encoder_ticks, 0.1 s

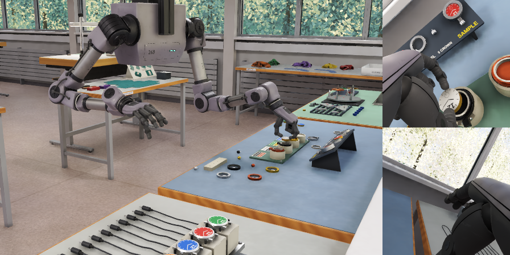R joints -42 22 135 -25 -22 55, 364 -301 190, 61 13 -78, 79 -16 59, 96, tips 15 -12 123, 26 105 124, 5 106 125, -16 106 122, -40 102 103. L joints 8 3 100 -5 -73 13, 524 311 66, 0 0 -100, -98 -21 0, 18, tips 16 -23 109, 23 -67 110, 5 -45 63, -12 -42 56, -28 -40 51. Torso joints 547. Base. Camera 1444 -1272 563, -66 71 -24, 73 68 1
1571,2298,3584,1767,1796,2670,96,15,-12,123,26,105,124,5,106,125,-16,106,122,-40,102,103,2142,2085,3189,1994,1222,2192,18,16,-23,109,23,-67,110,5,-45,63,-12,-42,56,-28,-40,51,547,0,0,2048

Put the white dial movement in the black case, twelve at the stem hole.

1571,2298,3585,1770,1796,2668,96,15,-12,123,26,105,124,5,106,125,-16,106,122,-40,102,103,2143,2083,3188,1999,1227,2188,3,16,-28,107,23,-62,108,5,-45,63,-12,-42,56,-27,-40,51,547,0,0,2048
